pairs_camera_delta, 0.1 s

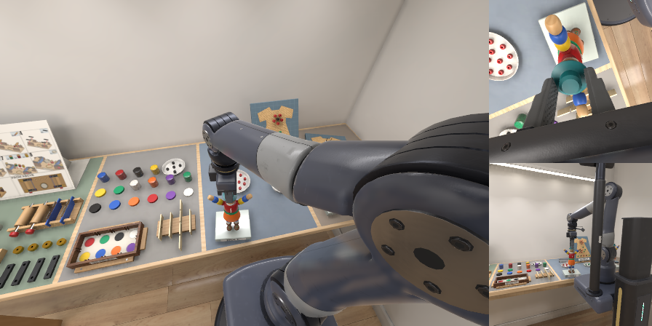R -45 88 553, 0 67 74, 4 74 -67, 34. Base. Camera 700, 0 -67 -74

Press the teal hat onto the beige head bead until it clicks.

position x=+0 y=-1 z=-1 | base forward=+0 left=+0 turn_left=+0.0
